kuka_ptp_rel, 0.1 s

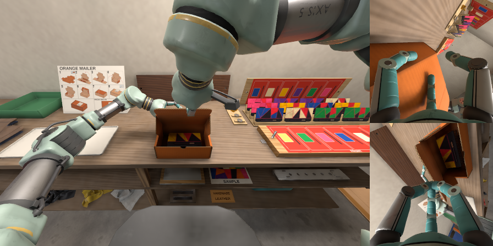R joints 131 18 -87 121 -126 110 125, 439 -11 275, 67 4 -74, -43 84 -34, 0, tips 0 -7 147, 7 4 147, -6 4 148. L joints 79 30 -70 71 -73 74 -22, 608 22 105, 1 -88 -47, 86 -23 45, 66, tips 0 41 146, 35 -21 147, -35 -20 146. Torso joints 254. Base. Head 0 37. Camera 113 1 453, 79 0 -61, 0 -100 0

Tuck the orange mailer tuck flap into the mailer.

R: PTP_REL {A1 -0.01, A2 -0.11, A3 0.01, A4 0.02, A5 -0.03, A6 0.04, A7 0.11}
R: GRIP(0.5)
L: PTP_REL {A1 0.00, A2 0.03, A3 0.01, A4 0.06, A5 0.00, A6 -0.02, A7 0.03}
L: GRIP(66.2)
